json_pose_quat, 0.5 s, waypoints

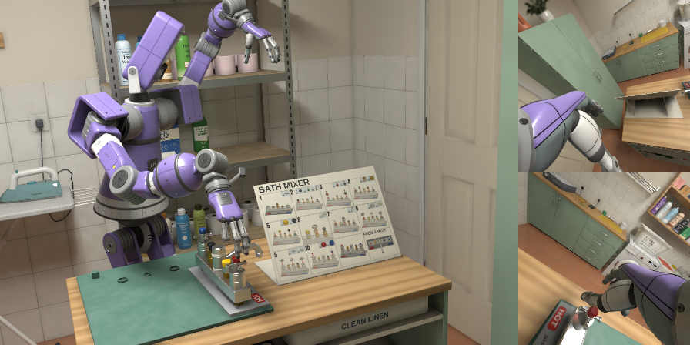R 634 -340 188, 0 0 -100, 80 -61 0, 41, tips 52 44 119, 26 104 123, 7 96 130, -11 41 87. L 348 279 616, 0 0 -100, -100 0 0, 96, tips 15 12 123, 21 -106 124, 4 -106 125, -13 -107 122. Base. Camera 1436 -1414 704, -54 81 -24, 84 54 -7
{"right": {"position": [0.634, -0.340, 0.188], "rotation": [0.000, 0.896, 0.444, -0.003], "gripper": 0.041, "thumb": [0.052, 0.044, 0.119], "index": [0.026, 0.104, 0.123], "middle": [0.007, 0.096, 0.130], "ring": [-0.011, 0.041, 0.087]}, "left": {"position": [0.348, 0.279, 0.616], "rotation": [0.000, 0.707, -0.707, 0.000], "gripper": 0.096, "thumb": [0.015, 0.012, 0.123], "index": [0.021, -0.106, 0.124], "middle": [0.004, -0.106, 0.125], "ring": [-0.013, -0.107, 0.122]}, "base": [0.000, 0.000, 0.000]}

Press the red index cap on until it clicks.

{"right": {"gripper": 0.027, "thumb": [0.060, 0.097, 0.078], "index": [0.023, 0.129, 0.110], "middle": [0.004, 0.140, 0.112], "ring": [-0.017, 0.136, 0.106]}}
